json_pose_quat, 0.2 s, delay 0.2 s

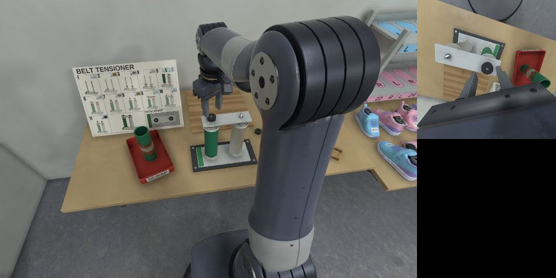R 502 63 275, 0 -1 -100, -55 84 -1, 44. Base. Head -8 51. Camera 16 143 729, 62 -9 -78, -14 -99 0
{"arm": {"position": [0.502, 0.063, 0.275], "rotation": [0.001, 0.286, -0.958, 0.004], "gripper": 0.044}, "base": [0.000, 0.000, 0.000], "head": [-0.140, 0.890]}

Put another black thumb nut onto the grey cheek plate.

{"arm": {"position": [0.524, 0.007, 0.321], "rotation": [0.005, 0.609, -0.793, 0.001]}, "head": [-0.142, 0.889]}
